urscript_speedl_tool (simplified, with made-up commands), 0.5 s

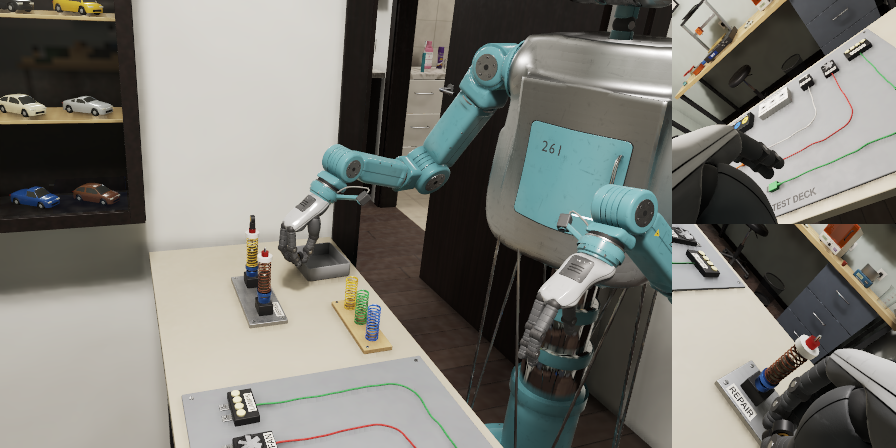R -44 541 1121, 0 100 -1, -85 0 -53, 4, tips 15 37 124, 24 55 125, 7 55 126. L 350 472 743, 0 100 0, 77 0 64, 96, tips 15 12 123, 21 -106 124, 4 -106 125. Base. Camera 645, 2 38 93, 100 -6 0

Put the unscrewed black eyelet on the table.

right: speedl(in_tool([-0.007, -0.031, 0.156, 0.00, 0.00, 0.06]), a=5)
right: rq_move(255)
right: set_thumb([0.000, 0.000, 0.000])
right: set_index([0.000, 0.000, 0.000])
right: set_middle([0.000, 0.000, 0.000])
left: speedl(in_tool([0.000, 0.000, 0.000, 0.00, 0.00, 0.00]), a=5)
left: rq_move(0)
left: set_thumb([0.000, 0.000, 0.000])
left: set_index([0.000, 0.000, 0.000])
left: set_middle([0.000, 0.000, 0.000])
set_base([0.000, 0.000, 0.000])
